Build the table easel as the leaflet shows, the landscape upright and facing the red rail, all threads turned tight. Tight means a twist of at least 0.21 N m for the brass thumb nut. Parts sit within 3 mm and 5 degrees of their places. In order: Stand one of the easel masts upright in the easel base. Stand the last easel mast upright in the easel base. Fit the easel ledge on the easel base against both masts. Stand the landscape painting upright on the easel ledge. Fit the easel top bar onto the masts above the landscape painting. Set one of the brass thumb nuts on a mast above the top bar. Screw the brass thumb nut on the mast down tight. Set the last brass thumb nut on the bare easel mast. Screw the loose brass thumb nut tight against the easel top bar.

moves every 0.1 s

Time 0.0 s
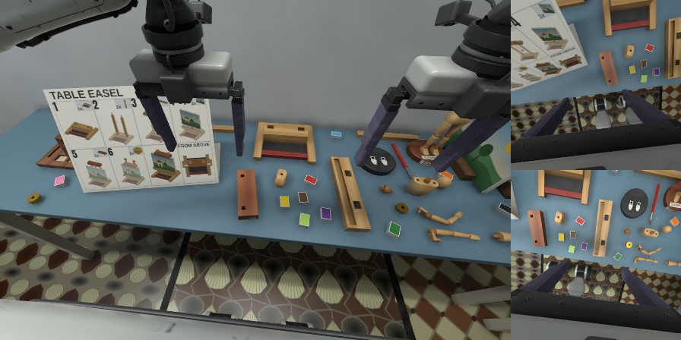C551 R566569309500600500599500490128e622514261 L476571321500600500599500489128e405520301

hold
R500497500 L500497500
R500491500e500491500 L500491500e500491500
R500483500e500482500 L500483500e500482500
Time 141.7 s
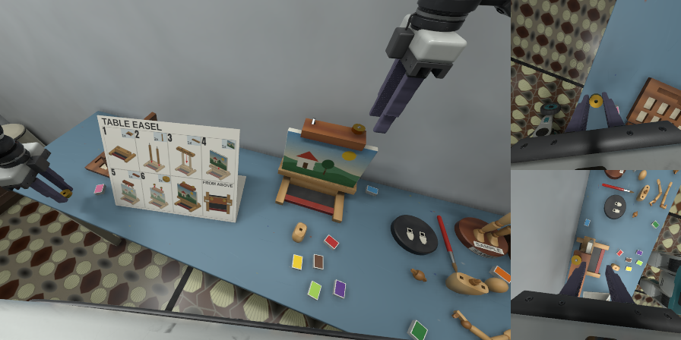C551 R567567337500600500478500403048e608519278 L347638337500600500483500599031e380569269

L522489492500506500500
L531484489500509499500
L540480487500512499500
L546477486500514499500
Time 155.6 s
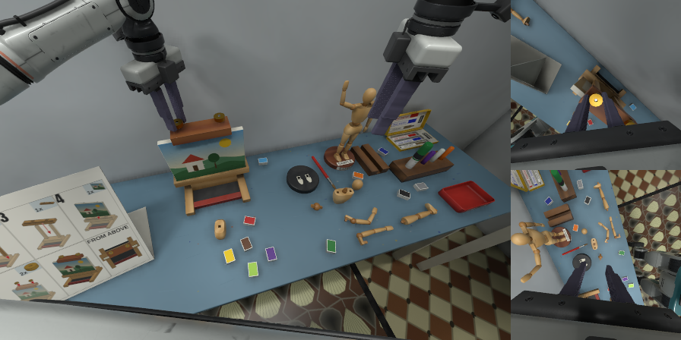C551 R567569338500600500478500403048e608520278 L448586360500600500551500586030e403534301

L500500500500553500500
L500501500499554500500e500498499
L500501500499554500500
L500501499500553500500
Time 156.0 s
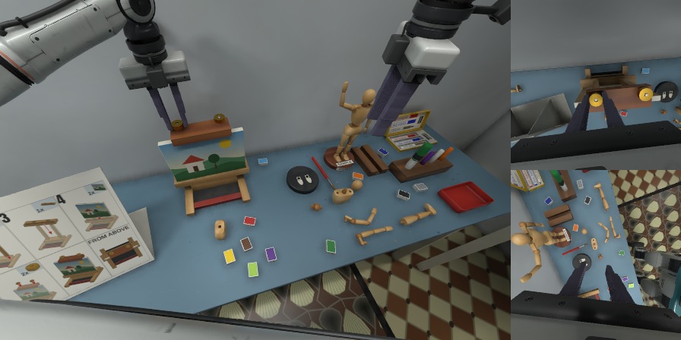C551 R567569338500600500478500403048e609520278 L448587360500600500595500531030e403534301

L500501499500553500500
L500501500499553500500
Re500500499 L500501500499553500500e500497500
L500501499500554500500
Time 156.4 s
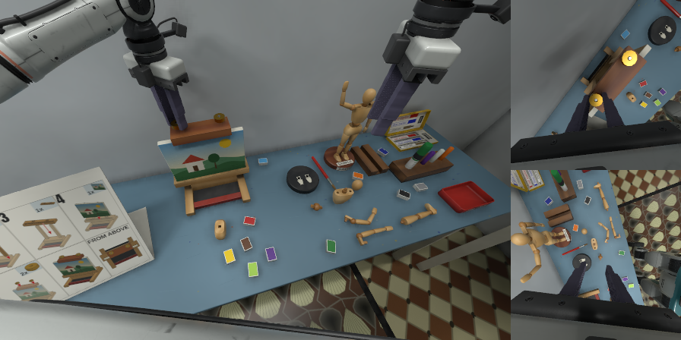C551 R567569338500600500478500403048e609520278 L448586360500600500588500452030e403533301

L499501499500554500500
L499501500500553500500
L499501500500553500500
Re500501500 L500501500500553501500e500497500
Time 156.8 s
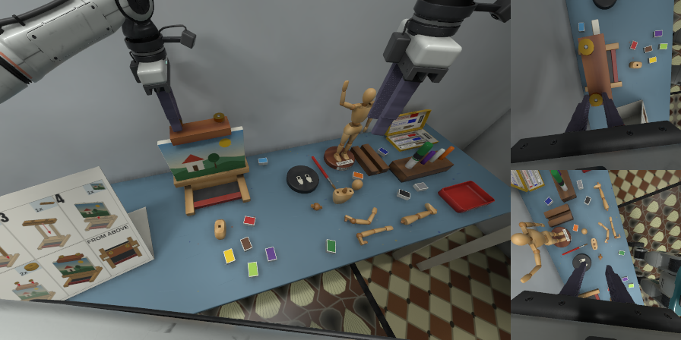C551 R567569338500600500478500403048e608519278 L448586360500600500515500401030e403533301

L499501500500553501500
L499501500500550500500
L499501500500531500500
hold
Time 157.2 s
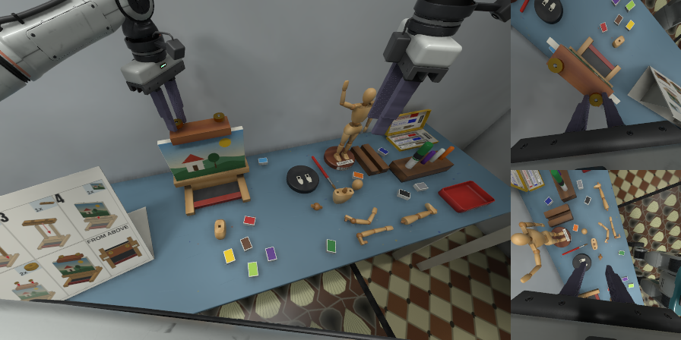C551 R567568338500600500478500403048e608519278 L448586360500600500459500409030e403533301

L499500500500502500500
hold
hold
L500501500500499500511
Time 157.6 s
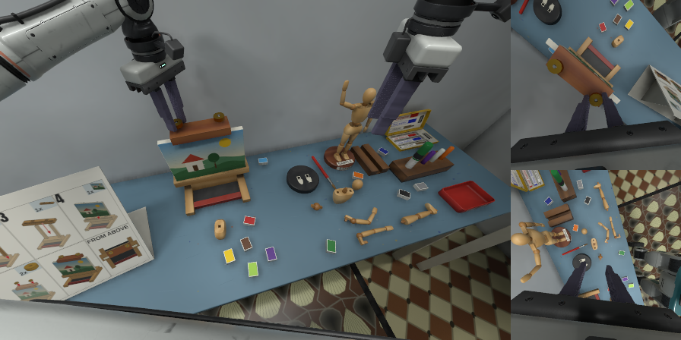C551 R567569338500600500478500403048e608519278 L448586360500600500458500409030e403533301

hold
hold
L500500500
L500499500500497500500
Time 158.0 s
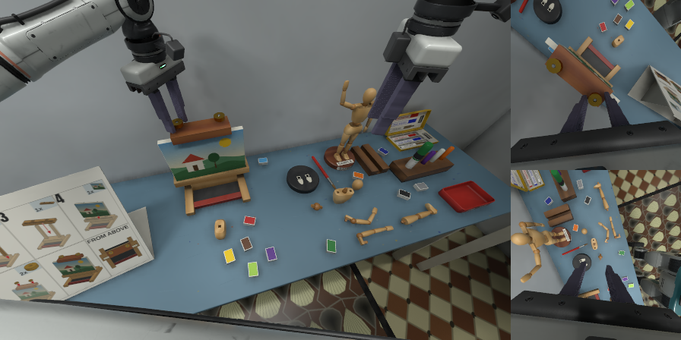C551 R567568338500600500478500403048e608519278 L448586360500600500459500409041e403533301

L500499500500478500500
L501500500500457500500e501498501
L501500500500449500500
L500499500500448500500
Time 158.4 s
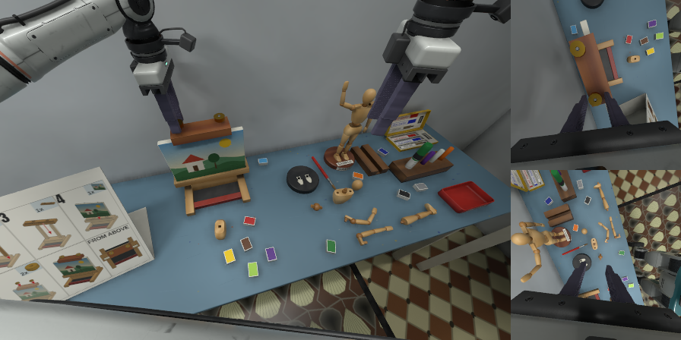C551 R567569338500600500478500403048e608520278 L448586360500600500511500401041e403533301

L500500500500447500500
Re500501500 L500500500500447500500e501499500
L500500500499447500500
L500500500500447500500
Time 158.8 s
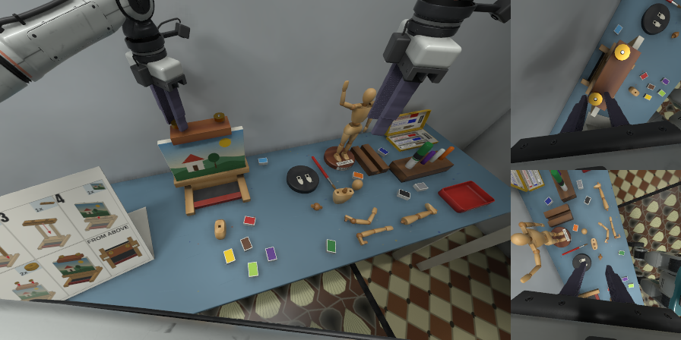C551 R567569338500600500478500403048e608520278 L448586360500600500586500448041e403533301

L500500500500447500500e501499501
L500500500500447500500
L500500500500447500500
L500500500500447499500
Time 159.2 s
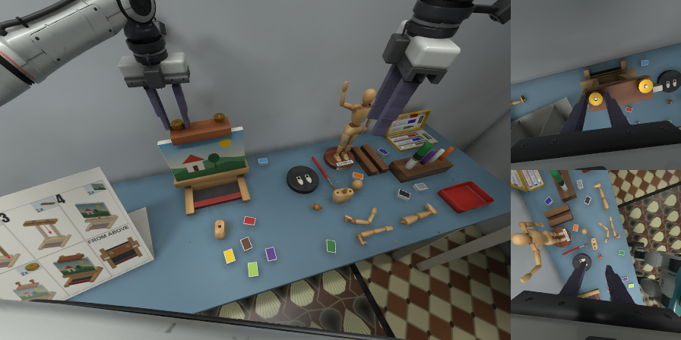C551 R567569338500600500478500403048e608520278 L448586360500600500596500527041e403534301

Re500500499 L500500500500447500500e499499499
L499500500500447500500
L500499500500447500500
L500500500500447500500
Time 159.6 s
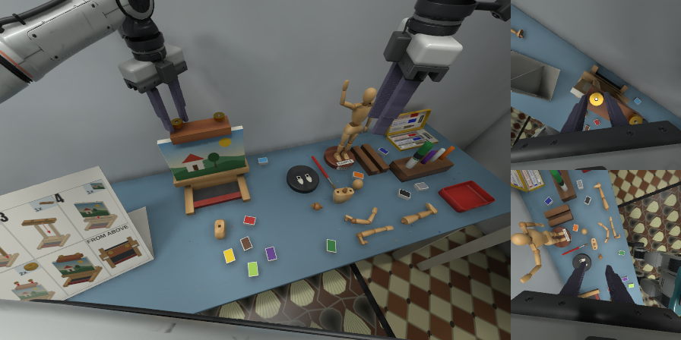C551 R567568338500600500478500403048e608519278 L448585360500600500547500588041e403533301

L500500500500447500500e500500500
Re500503501 L500500500500451499500
L500500500500470499500
L500500500500490500500
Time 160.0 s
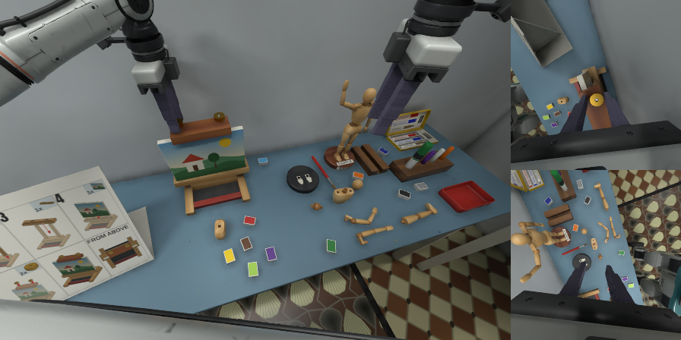C551 R567568338500600500478500403048e608520278 L448586360500600500491500600041e403534301

hold
L500500500500500500460
hold
hold
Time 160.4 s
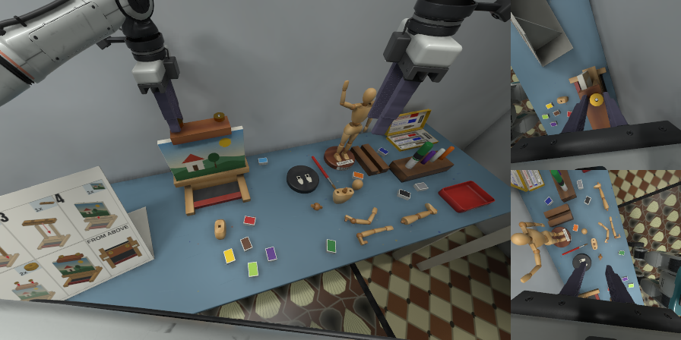C551 R567568338500600500478500403048e608520278 L448586360500600500491500600030e403534301

hold
hold
hold
L500500500500504500500
L500500500500523500500
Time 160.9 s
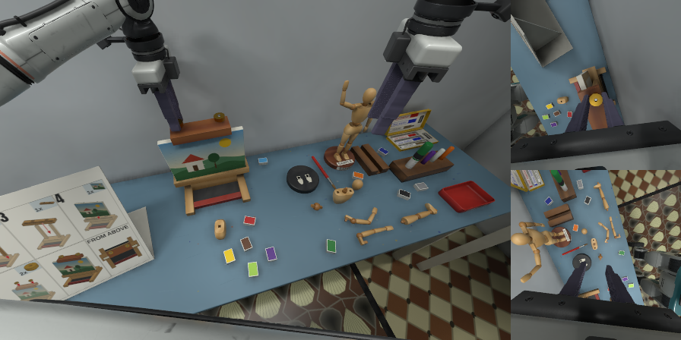C551 R567568338500600500478500403048e608520278 L448586360500600500493500600030e403534301

L500500500500543500500e500498500
L500500500500551500500
L500500500500552500500
Re500500499 L500500500500553500500e499497500
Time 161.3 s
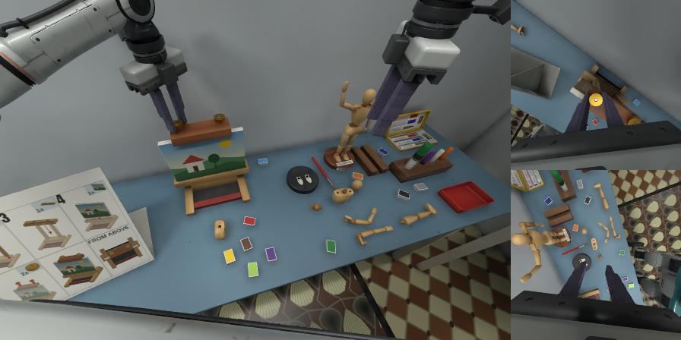C551 R567569338500600500478500403048e609520278 L448586360500600500561500579030e403534301

L500500500500553500500
L500500500500553500500
L500500500500553500500
L500500499500553500500
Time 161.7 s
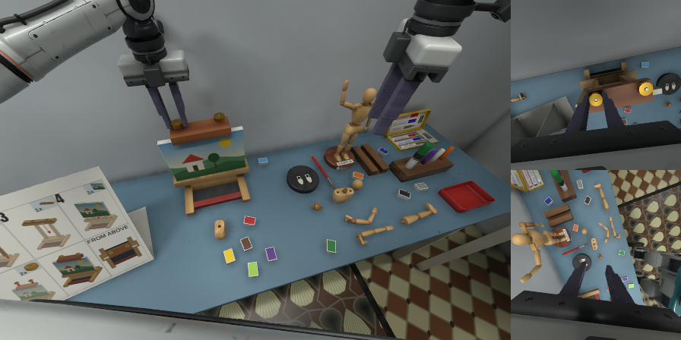C551 R567569338500600500478500403048e608519278 L448586360500600500599500510030e404533301

Re500500500 L500500499500553500500e498497499
L500500500500553500500
L500500500500553500500
L500500500500553500500
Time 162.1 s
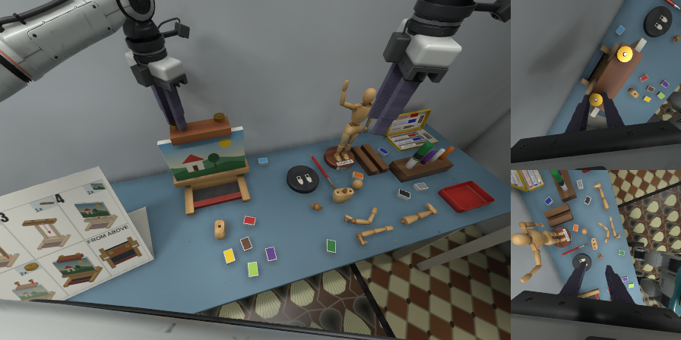C551 R567569338500600500478500403048e608519278 L448586360500600500576500435030e403533301

L500500500500553500500
L500500500500553500500e499497499
L500500500500553500500
L500500500500553500500
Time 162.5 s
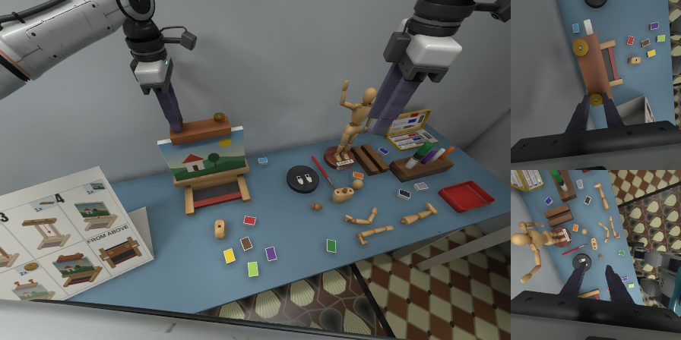C551 R567569338500600500478500403048e608519278 L448586360500600500515500401030e403532301

L500500500500550500500
L500500500500531500500
hold
hold
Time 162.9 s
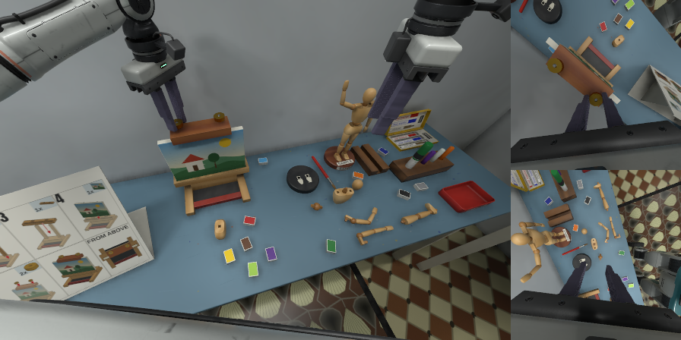C551 R567568338500600500478500403048e608519278 L448586360500600500458500409030e403533301

hold
L500500500500500500511
hold
hold
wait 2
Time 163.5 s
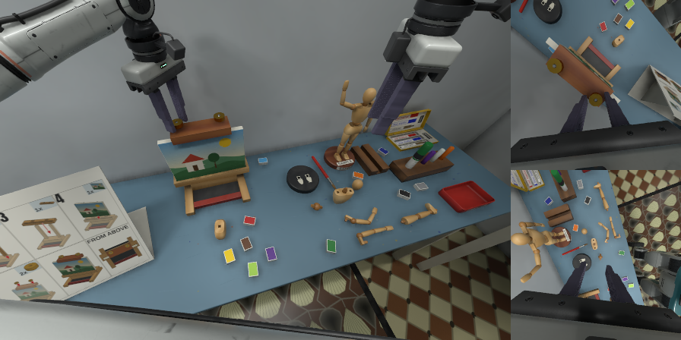C551 R567568338500600500478500403048e608519278 L448586360500600500458500409041e403533301

hold
L500500500500488500500
L500500500500467500500e500497500
L500500499500452500500
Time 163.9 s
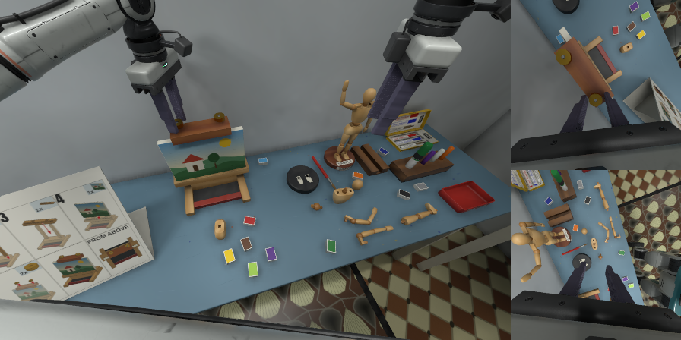C551 R567569338500600500478500403048e608519278 L448586360500600500481500402041e403532301

L499500500500447500500
L499500500500447500500
L500500500500447499500e500500501
Re500502500 L501500500500447499500
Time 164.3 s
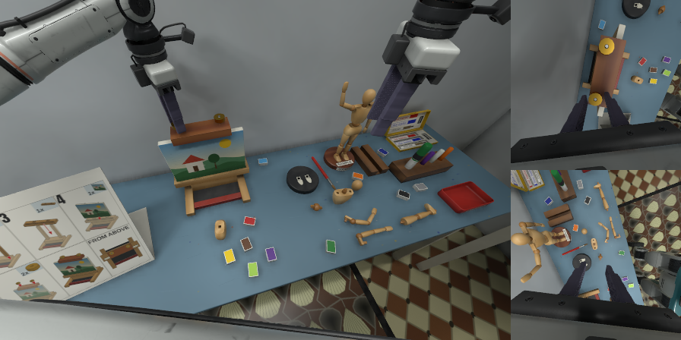C551 R567569338500600500478500403048e609520278 L448587360500600500558500419041e403534301

Re499504501 L500500500500447500500e500499500
L500500500499447500500
L500499500500447500500
L500500499500447500500
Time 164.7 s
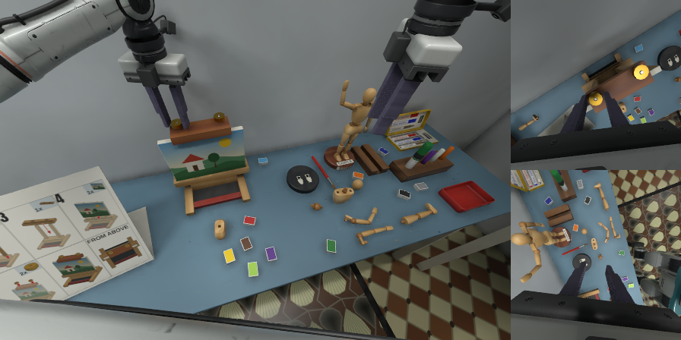C551 R567568338500600500478500403048e608520278 L448586360500600500599500487041e403533301

L500500500500447500500e500500500
L500500500500447500500
L500500500500447500500
Re500500499 L500500500500448499500e500499500
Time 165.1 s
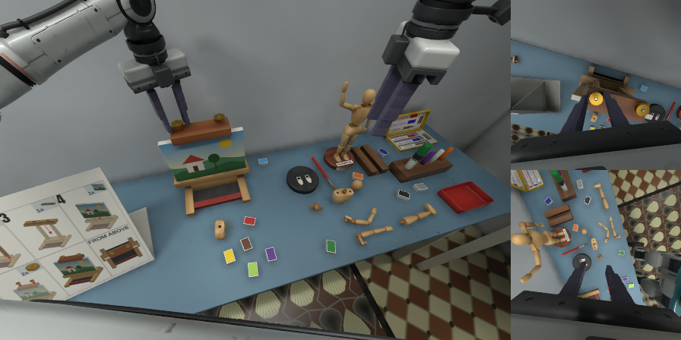C551 R567569338500600500478500403048e609520278 L448586360500600500571500570041e403534301

L500500500500448499500
L499499500500447500500
L500500500500447500500
L500500500500459500500
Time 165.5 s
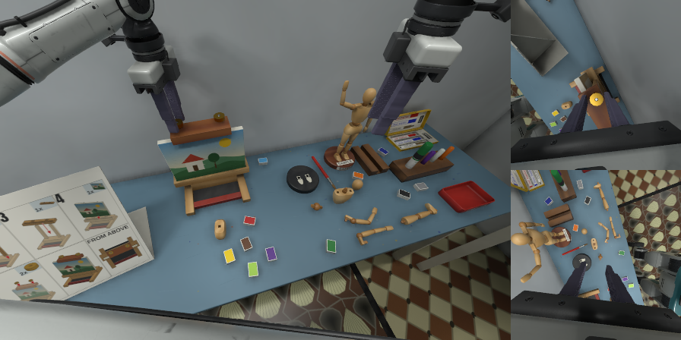C551 R567568338500600500478500403048e608519278 L448586360500600500501500600041e403534301

L500500500500481500500
L500500500500495500500
hold
L500500500500501500460
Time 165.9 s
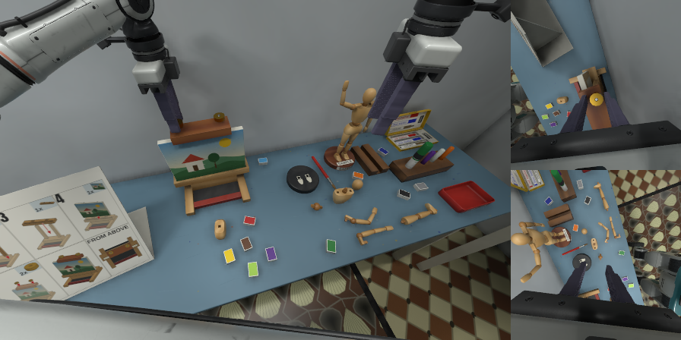C551 R567568338500600500478500403048e608519278 L448586360500600500491500600041e403534301

Re500500500 Le499496500
L500500500500500500500
hold
hold
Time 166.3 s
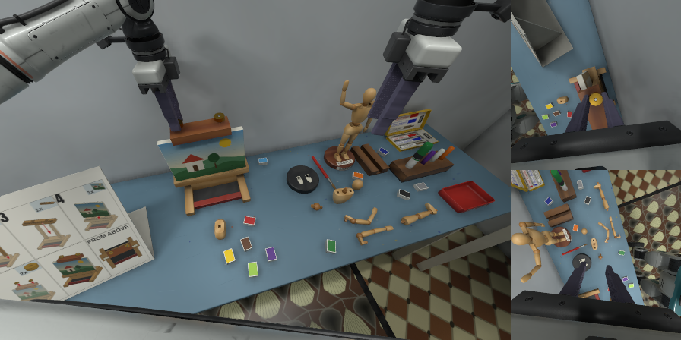C551 R567569338500600500478500403048e608519278 L448586360500600500491500600030e403533301

hold
L500501500500512500500
L500501500500534500500
L500501500500548500500
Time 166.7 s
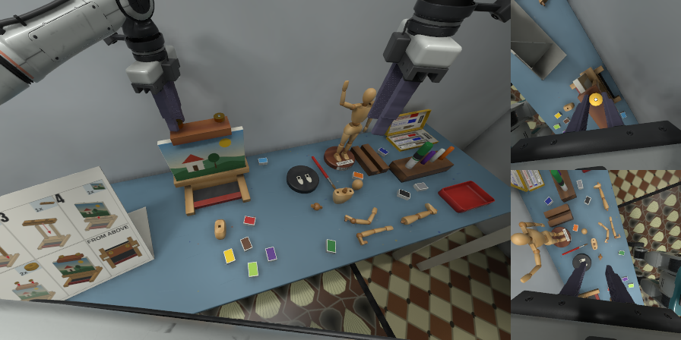C551 R567569338500600500478500403048e608519278 L448586360500600500525500597030e403534301

L500501500500552500500
L500501500500553500500e500498500
L500501500500553500500
L500501500500553500500
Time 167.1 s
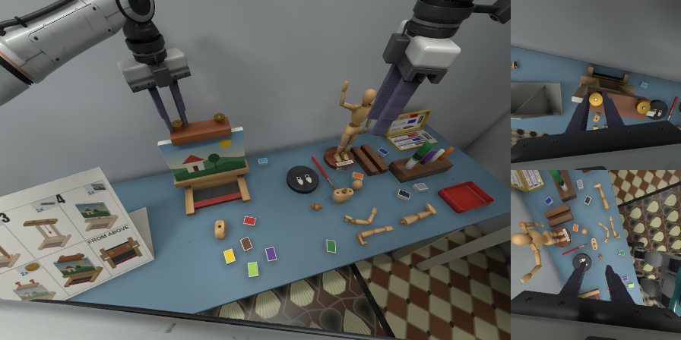C551 R567569338500600500478500403048e609520278 L448586360500600500587500549030e403534301

L500501500500553500500
L500501500500553500500e500498499
L500501500500553500500
L500501500500553500500
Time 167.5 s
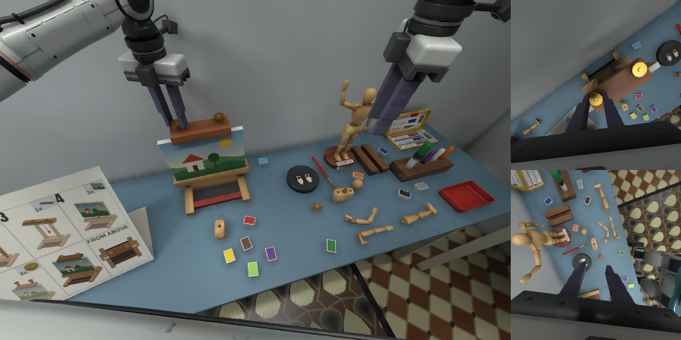C551 R567569338500600500478500403048e608519278 L448586360500600500598500480030e403533301

L500501500500553500500
L500501500500553500500e500497500
L500501500500553500500
L500501500500553500500
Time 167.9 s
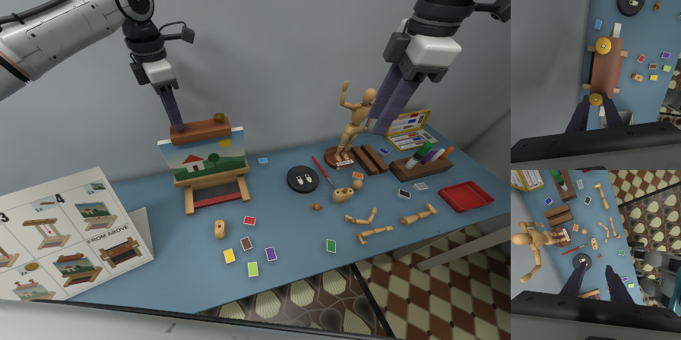C551 R567569338500600500478500403048e608519278 L448586360500600500544500410030e403533301

L500501500500553500500
L500501500500553500500
L500501500500553500500e500498500
L500501500500541500500
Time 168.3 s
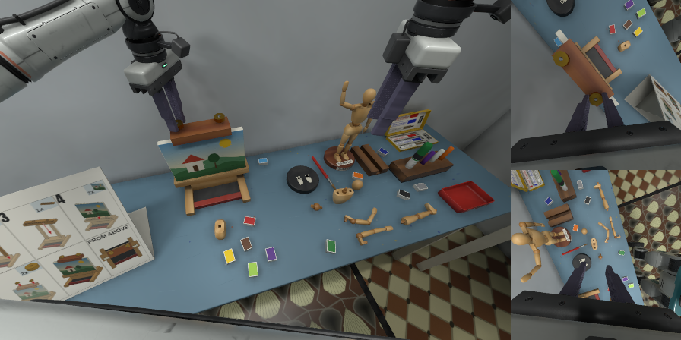C551 R567569338500600500478500403048e608519278 L448586360500600500475500403030e403533301

L500501500500520500500
hold
hold
L500501500500500500511
hold
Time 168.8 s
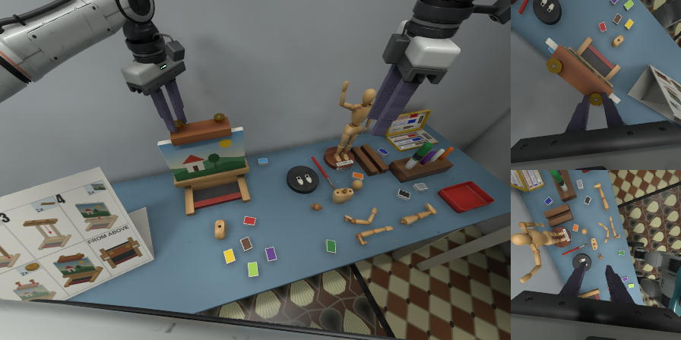C551 R567569338500600500478500403048e609520278 L448586360500600500457500410030e403533301

hold
hold
L500500500500495500500
L500499500500477500500
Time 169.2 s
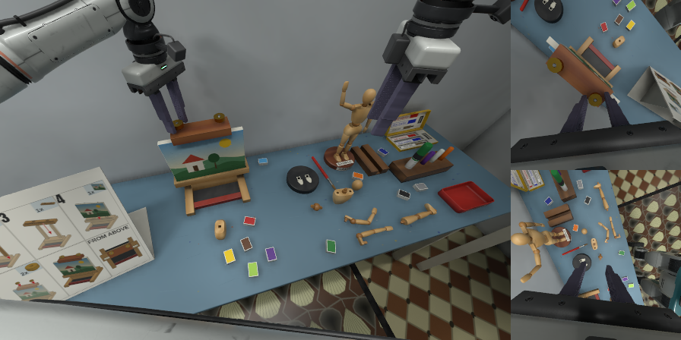C551 R567569338500600500478500403048e609520278 L448587360500600500465500406041e403533301

L500499500500457500500
L500500500500449500500e500498500
Re500503500 L500500500500448500500
L500499500500447500500
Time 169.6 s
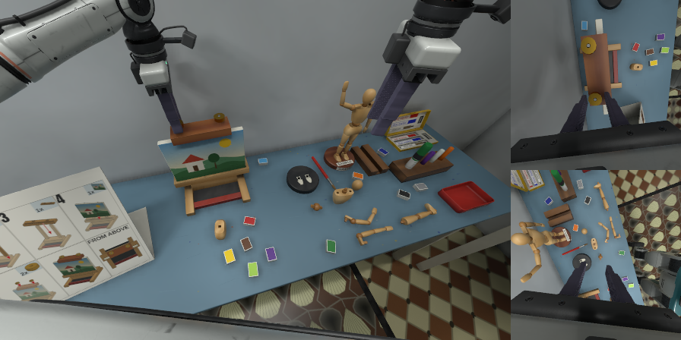C551 R567569338500600500478500403048e609519278 L448586360500600500540500408041e403533301

L500500500500447500500e501500501
L500500500500447500500
L500500500500447500500
Re500500499 L500500500500447500500e500500500
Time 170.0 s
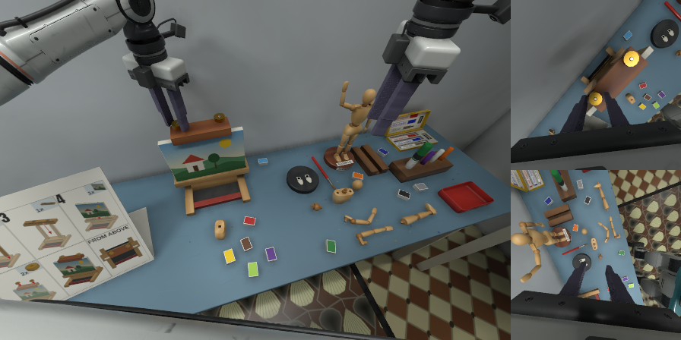C551 R567569338500600500478500403048e609520278 L448587360500600500590500457041e403534301

L500500500500447500500
L500499500500447499500
L500500500500447499500
L500500500500447500500e500499500
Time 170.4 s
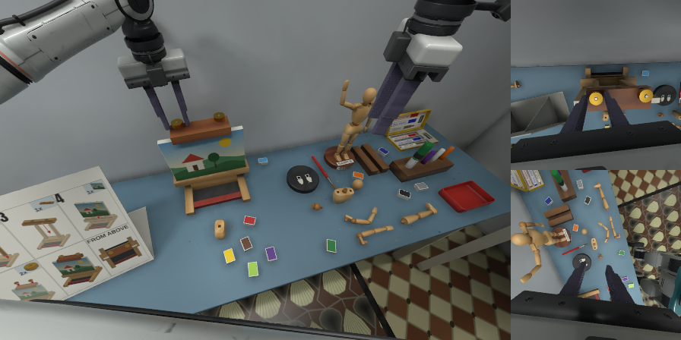C551 R567568338500600500478500403048e608519278 L448586360500600500589500546041e403534301

Re500503501 L500500500500447500500
L500500500500447500500
L500500500499447500500e501500500
L500499500500447500500
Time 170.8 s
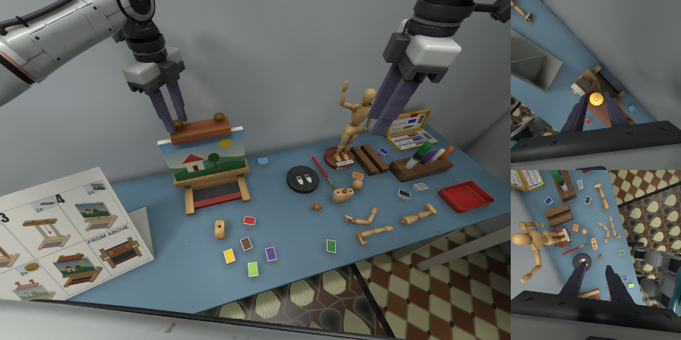C551 R567569338500600500478500403048e608520278 L448586360500600500528500596041e404534301

L500500500500451500500
L500501500500470499500
L500500500500490500500
hold
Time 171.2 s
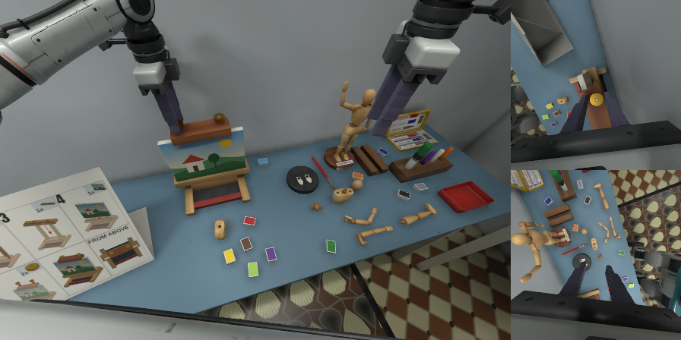C551 R567569338500600500478500403048e609520278 L448586360500600500491500600041e404535301

L500500500500500500460
hold
hold
hold
hold
